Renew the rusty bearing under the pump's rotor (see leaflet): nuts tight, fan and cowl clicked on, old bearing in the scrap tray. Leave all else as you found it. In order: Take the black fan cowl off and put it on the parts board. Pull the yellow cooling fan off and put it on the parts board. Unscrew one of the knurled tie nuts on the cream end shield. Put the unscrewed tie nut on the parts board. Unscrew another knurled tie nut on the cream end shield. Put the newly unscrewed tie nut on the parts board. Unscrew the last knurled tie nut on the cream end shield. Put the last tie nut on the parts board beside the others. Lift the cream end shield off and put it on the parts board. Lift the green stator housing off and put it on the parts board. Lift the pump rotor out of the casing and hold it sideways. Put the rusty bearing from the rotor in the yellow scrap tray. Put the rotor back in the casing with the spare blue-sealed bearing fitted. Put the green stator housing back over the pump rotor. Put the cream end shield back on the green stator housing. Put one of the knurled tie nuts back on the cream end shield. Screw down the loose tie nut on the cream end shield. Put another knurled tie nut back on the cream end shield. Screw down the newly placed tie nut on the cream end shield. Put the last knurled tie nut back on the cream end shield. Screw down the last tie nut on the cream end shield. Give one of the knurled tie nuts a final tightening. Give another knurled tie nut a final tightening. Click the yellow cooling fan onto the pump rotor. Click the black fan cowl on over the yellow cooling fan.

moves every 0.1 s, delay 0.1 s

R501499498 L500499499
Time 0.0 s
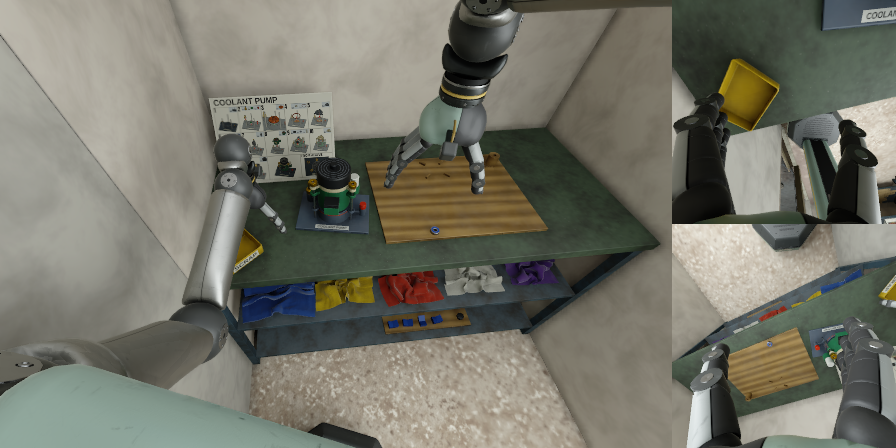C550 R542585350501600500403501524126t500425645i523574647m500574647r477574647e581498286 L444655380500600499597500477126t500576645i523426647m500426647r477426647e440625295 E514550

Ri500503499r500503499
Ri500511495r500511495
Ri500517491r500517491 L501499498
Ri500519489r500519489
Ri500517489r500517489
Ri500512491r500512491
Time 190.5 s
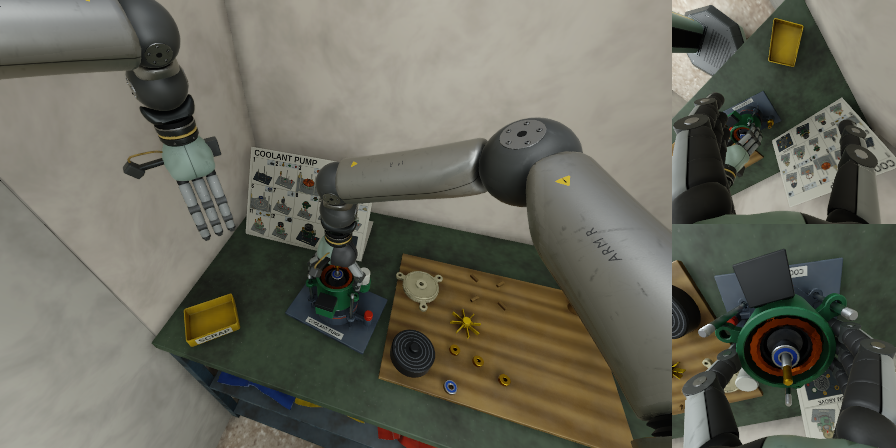C545 R500656360500600500413500550096t500445646i523553647m500559647r477554647e554547322 L435597362500600500448500585126t500576645i523426647m500426647r477426647e400510296 E499545

hold
R501488499
hold
R501494498
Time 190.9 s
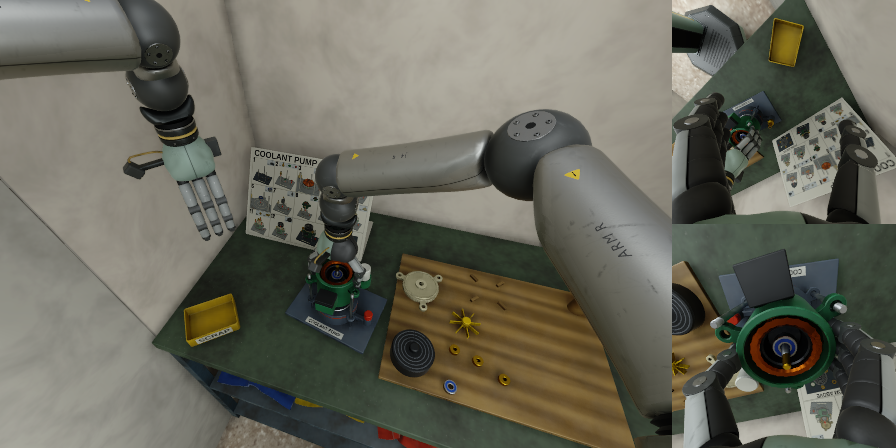C545 R500652360500600500413500550096t500445646i523553647m500559647r477554647e555545322 L435597362500600500448500585126t500576645i523426647m500426647r477426647e400511297 E499545

hold
R501492498
R501486498
R501481498
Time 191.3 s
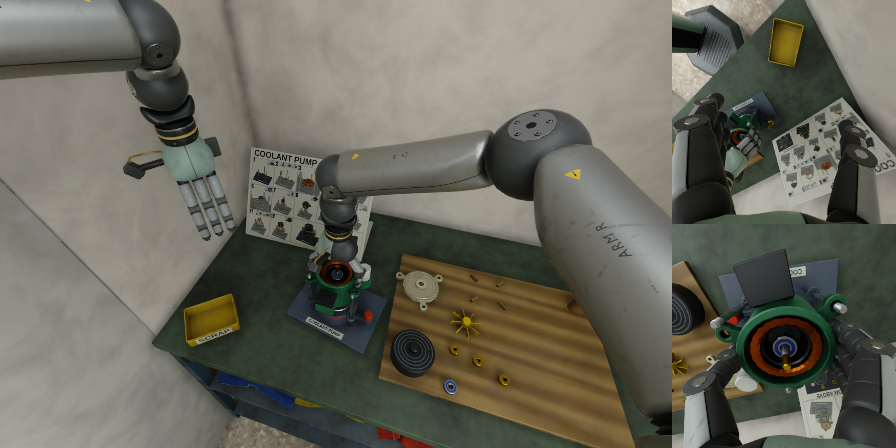C545 R500652360500600500413500550096t500445646i523553647m500559647r477554647e555545322 L435598362500600500448500585126t500576645i523426647m500426647r477426647e400511296 E499545

R501479498
R501479497e497491499
R501479496e498491499
R501479495e499491499
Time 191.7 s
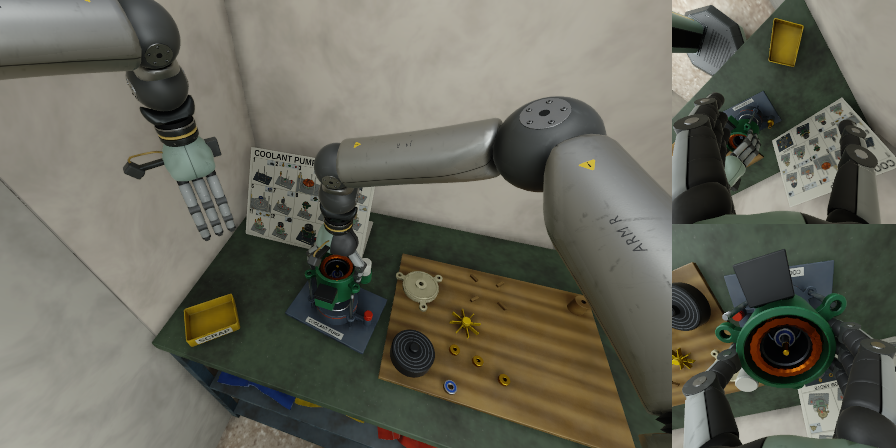C545 R500646360500600500413500550096t500445646i523553647m500559647r477554647e556541321 L435598362500600500448500585126t500576645i523426647m500426647r477426647e400511296 E499545

R501478495e499488498
R501477496e498488498
R501473497500499500500e500486497
R501469497e499485497
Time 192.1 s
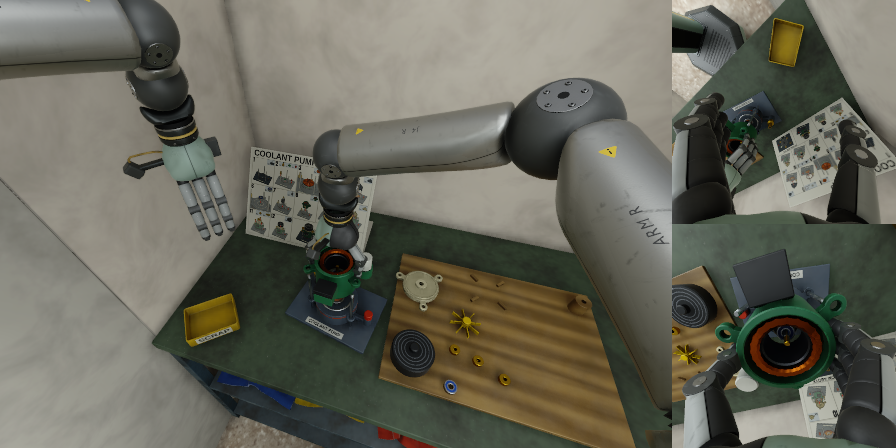C545 R500639359500600500413500550096t500445646i523553647m500559647r477554647e557537321 L435597362500600500448500585126t500576645i523426647m500426647r477426647e400511296 E499545

R501467498e498485497
R502467498e498483496
R502470498e499485496
R501476497e497489497
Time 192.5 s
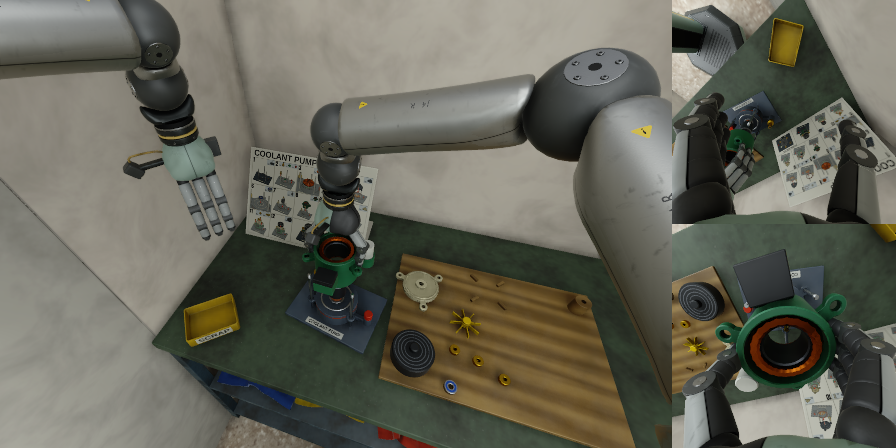C545 R500627359500600500413500549096t500445646i523553647m500559647r477554647e559530319 L435597362500600500448500585126t500576645i523426647m500426647r477426647e400510296 E499545

R501485498e496496499
Re495499500
Re496500500
Re496499500
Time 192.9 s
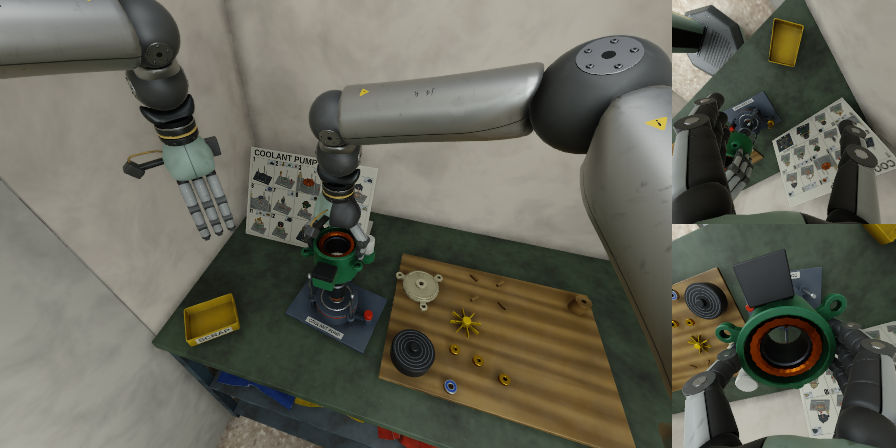C545 R500624359500600500413500549096t500445646i523553647m500559647r477554647e559527318 L435597362500600500448500585126t500576645i523426647m500426647r477426647e400510297 E499545

Re496499500
hold
R503492497
R510487496500501500500e505495499
R520485494500503500500e516492497
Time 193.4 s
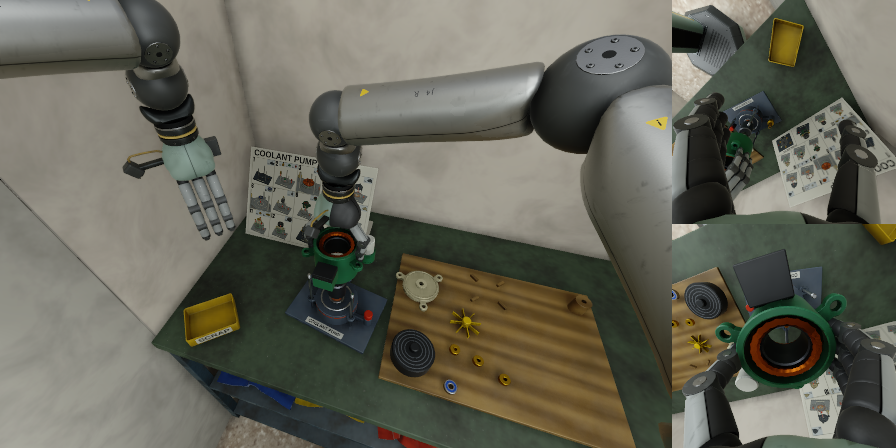C545 R500624359500600500413500549096t500445646i523553647m500559647r477554647e559527318 L435597362500600500448500585126t500576645i523426647m500426647r477426647e400510296 E499545

R535489489500505501500e530493496
R547495486500506501500e541498494
R553500485500508500500e544501492
R553503485500509500500e543503490
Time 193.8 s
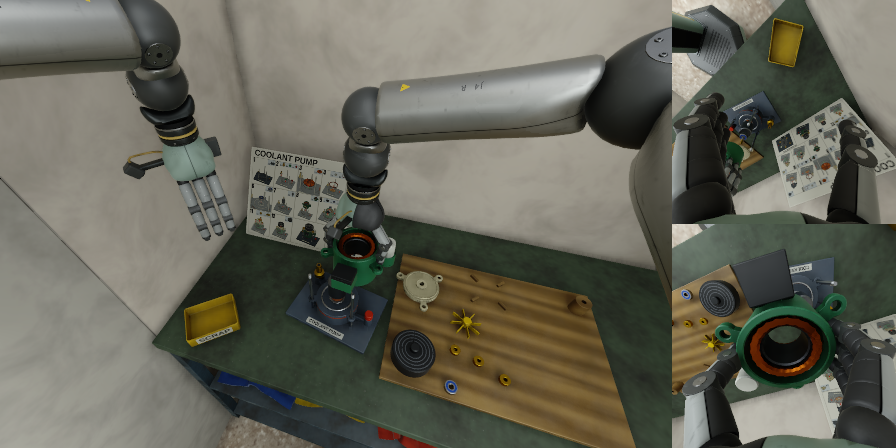C545 R514622355500600501416499555096t500445646i523553647m500559647r477554647e574525316 L435597362500600500448500585126t500576645i523426647m500426647r477426647e400510296 E499545

R552505484499511500500e542505488
R550506484499512500500e542506485
R549507485500513500500e540507483
R550508485500514500500e538508481
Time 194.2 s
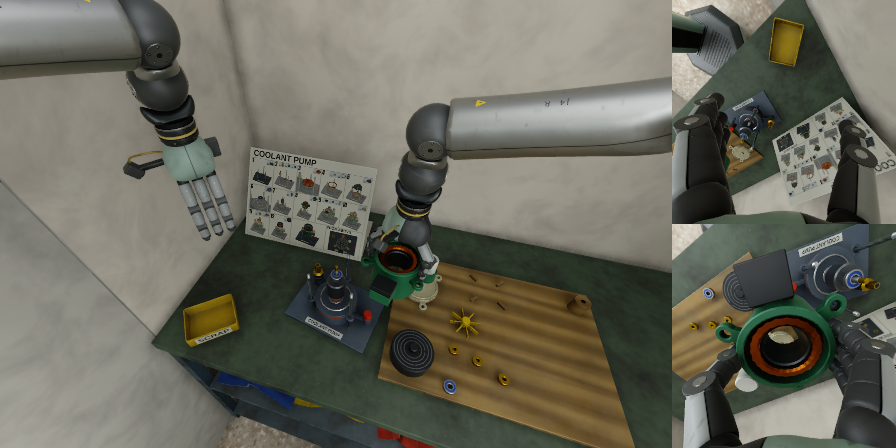C545 R536627350499600501426499568096t500445646i523553647m500559647r477554647e593528311 L435597362500600500448500585126t500576645i523426647m500426647r477426647e399511297 E499545

R551508485500514500500e538509478
R550508485500514500500e537510476
R549509485500515500500e534510475
R549510484500516500500e531511474
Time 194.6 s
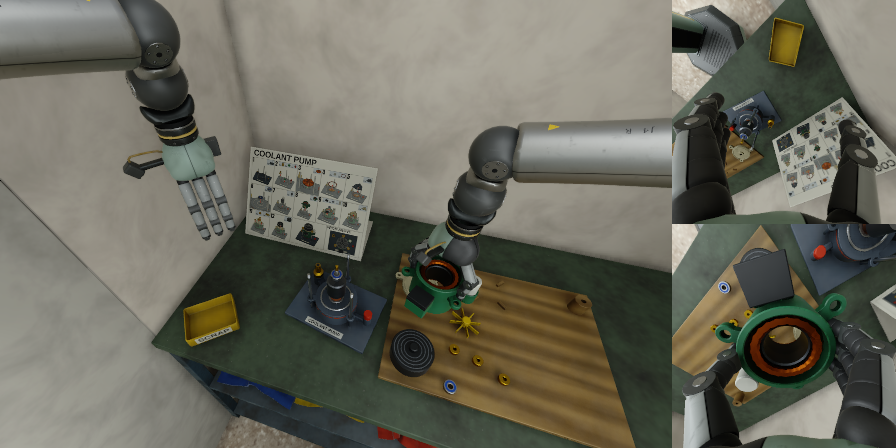C545 R558633344499600501442498582096t500445646i523553647m500559647r477554647e612532301 L435597362500600500448500585126t500576645i523426647m500426647r477426647e399510297 E499545

R549510485500515500500e530512472
R548510486500515500500e525511473
R548511485500515499500e525517471
R548511485501514499500
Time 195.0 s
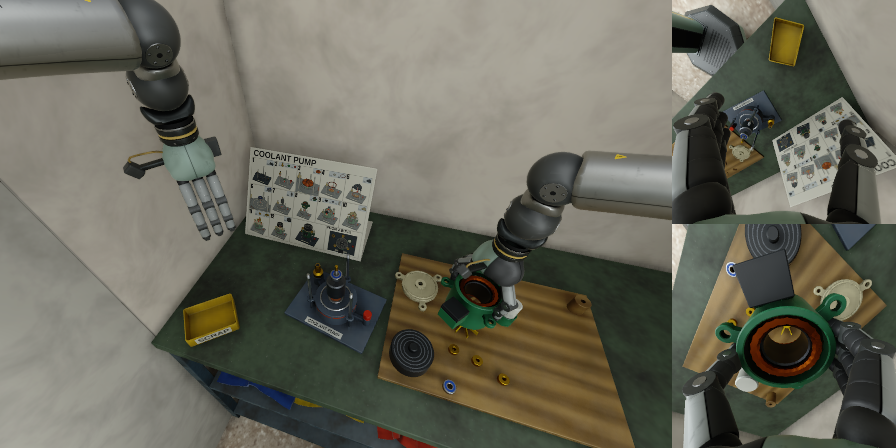C545 R579641339499600502463498593096t500445646i523553647m500559647r477554647e626538288 L435597362500600500448500585126t500576645i523426647m500426647r477426647e399511297 E499545

R548511485501514500500
R548512485500513500500e519519469
R547513484500512499500e515517472
R546514485500511499500e511512476
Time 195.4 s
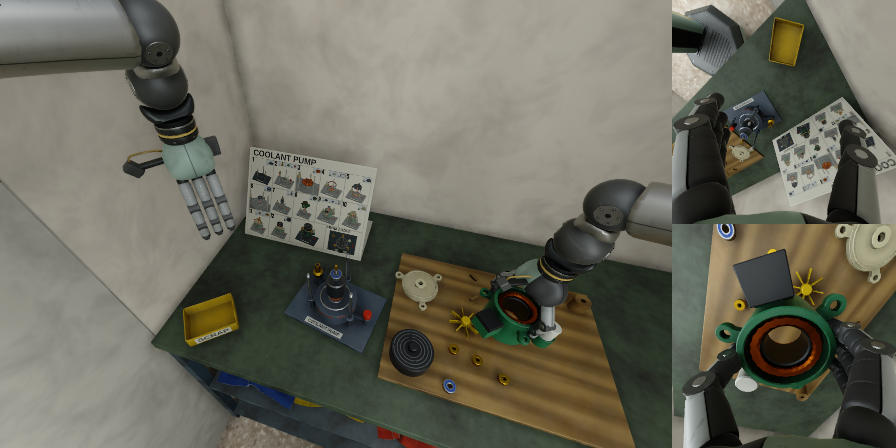C545 R601649333499600503484497599096t500445646i523553647m500559647r477554647e636547273 L434597362500600500448500585126t500576645i523426647m500426647r477426647e399510297 E499545

R546515486500510500500e510512478
R544516486500508500500
R539517487501506499500
R531517490501505499500
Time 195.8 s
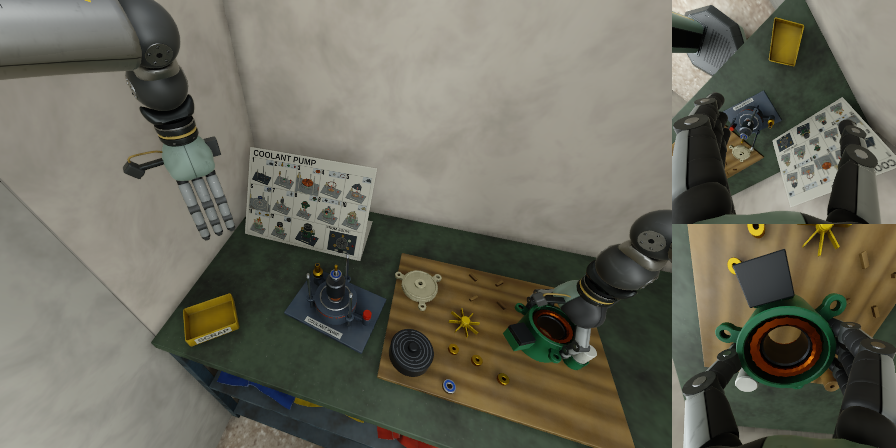C545 R622659328500600503498497600096t500445646i523553647m500559647r477554647e640553262 L434597362500600500448500585126t500576645i523426647m500426647r477426647e399511297 E499545

R516516493500503500500
R503513497
R497507499
R497500500
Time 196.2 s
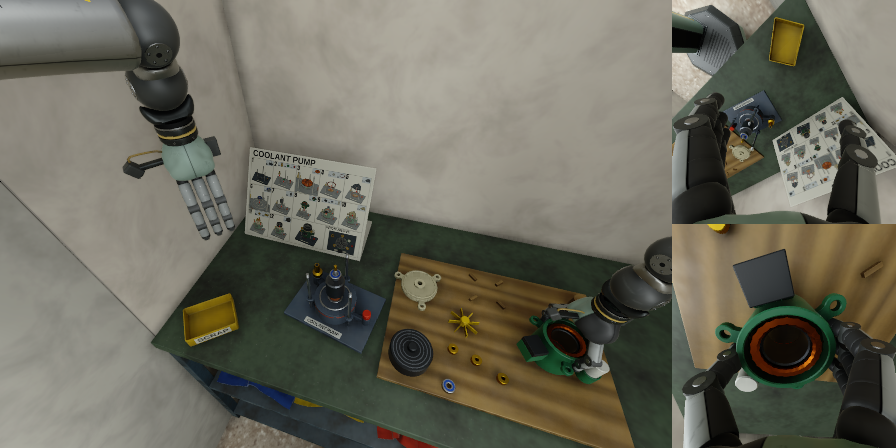C545 R630670325501600503503497600096t500445646i523553647m500559647r477554647e640556262 L434597362500600500448500585126t500576645i523426647m500426647r477426647e398511297 E499545

R498495499
hold
hold
R499494498
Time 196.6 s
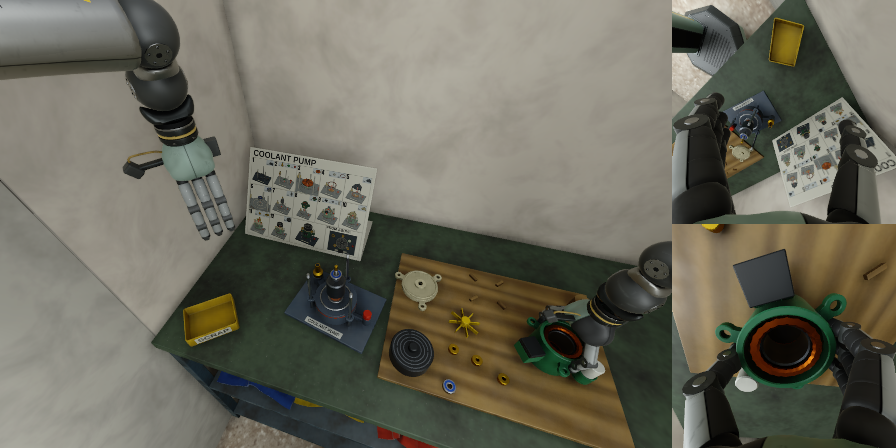C545 R631672326501600503503497600096t500445646i523553647m500559647r477554647e640556262 L434597362500600500448500585126t500576645i523426647m500426647r477426647e399511297 E499545

hold
R499495498
R499496498
R499497498
R499498498
R499499498
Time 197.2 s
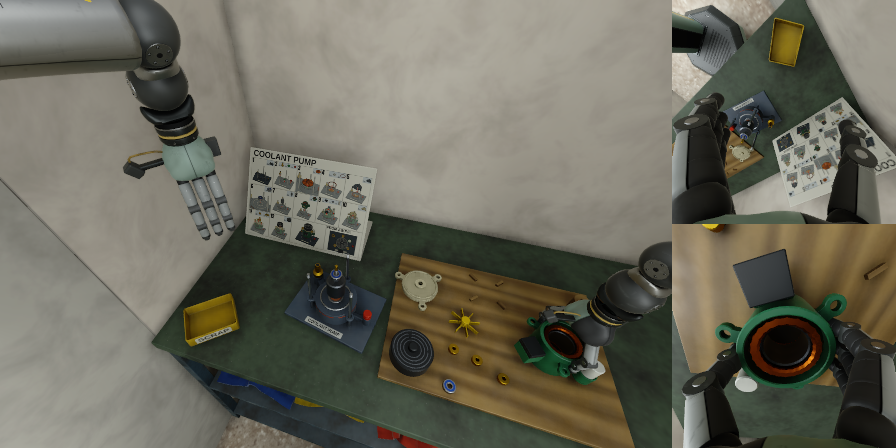C545 R631672326501600503503497600096t500445646i523553647m500559647r477554647e640556263 L434597362500600500448500585126t500576645i523426647m500426647r477426647e399511297 E499545

R499494499
hold
R499494499
hold
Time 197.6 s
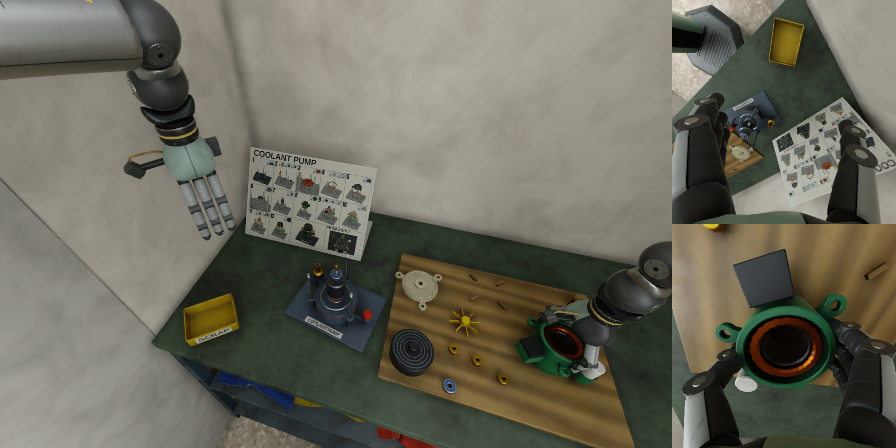C545 R631672326501600503503497600096t500445645i523553647m500559647r477554647e640556263 L434597362500600500448500585126t500576645i523426647m500426647r477426647e399511298 E499545

hold
hold
R498499499t500526498i500486500m500487501r500486500
Rt500504500i500498500m500498500r500498500
Rt500499500i500501500m500501500r500501500
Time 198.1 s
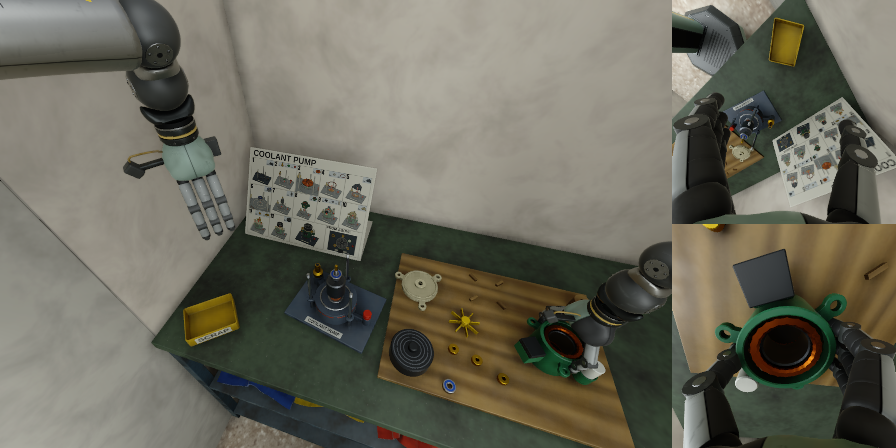C545 R631672326501600503503497600096t500445645i523553647m500559647r477554647e640556263 L434597362500600500448500585126t500576645i523426647m500426647r477426647e399511298 E499545

hold
Ri500501500m500501500r500501500
Rt500500501i500501500
R499498498t500497500i500504500m500504500r500504500
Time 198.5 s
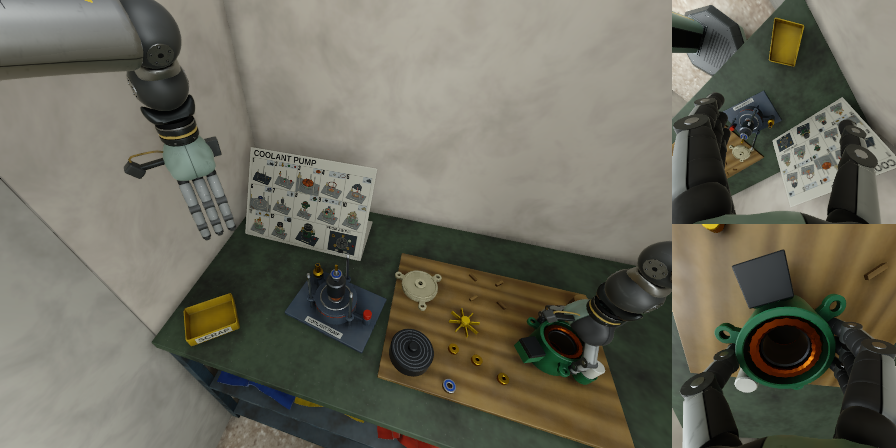C545 R631672326501600503503497600101t500442645i523555647m500561647r477556646e640556263 L434597363500600500448500585126t500576645i523426647m500426647r477426647e399511298 E499545

Rt500491500i500508500m500508500r500509500
Rt500488499i500510500m500511500r500511500
Rt500492500r500507500
Rm500503500
Rm500499500
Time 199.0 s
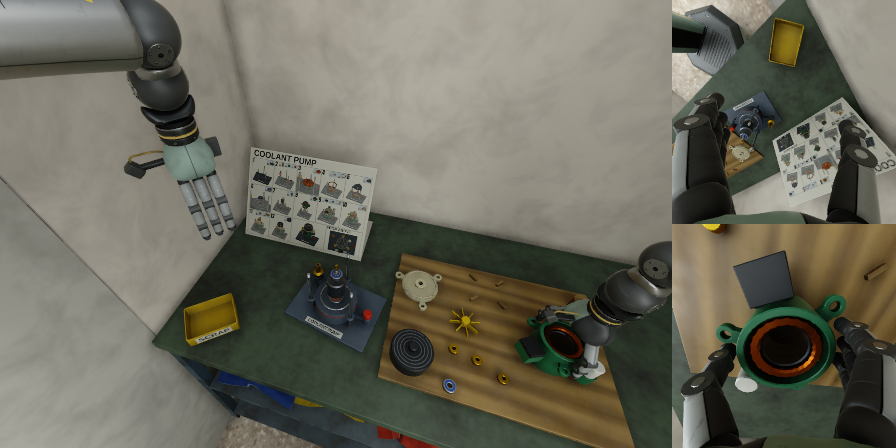C545 R631672326501600503503497600121t500433645i523565647m500571647r477566647e641556263 L435597363500600500448500585126t500576645i523426647m500426647r477426647e400511298 E499545

Rm500497500
hold
Rm500498500
Rm500498500
Rm500497500
R499498499
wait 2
R499496499
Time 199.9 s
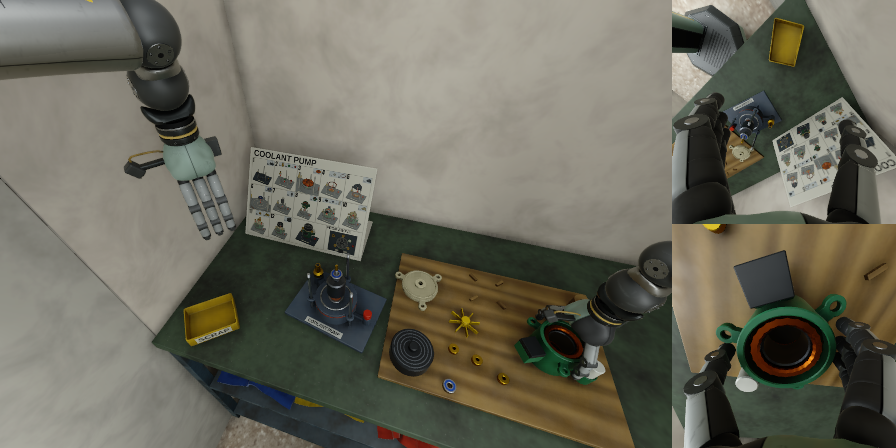C545 R631671326501600503503497600116t500432645i523566647m500566647r477566647e640556263 L435597363500600500448500585126t500576645i523426647m500426647r477426647e399511298 E499545

R499488499
R499482499
R499481499
R499484499
